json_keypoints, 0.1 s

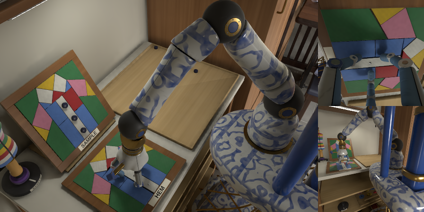R 311 398 37, 7 5 -100, 91 -41 4, 50, tips 0 -33 147, 28 17 146, -28 16 147. Base. Camera -59 680 845, 46 -51 -73, -75 -66 -1
{"arm": {"points": [303.2, 392.1, 156.6, 279.4, 412.0, 35.5, 343.2, 383.6, 38.4], "thumb": [0.0, -33.1, 146.5], "index": [28.5, 16.7, 146.2], "middle": [-28.3, 16.2, 146.9]}, "base": [0.0, 0.0, 0.000]}

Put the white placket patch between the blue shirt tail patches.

{"arm": {"points": [305.4, 394.1, 161.5, 279.0, 412.0, 40.6, 343.2, 383.5, 42.8], "thumb": [0.0, -33.1, 146.7], "index": [29.0, 16.5, 146.4], "middle": [-28.6, 16.3, 146.6]}, "base": [0.0, 0.1, 0.000]}
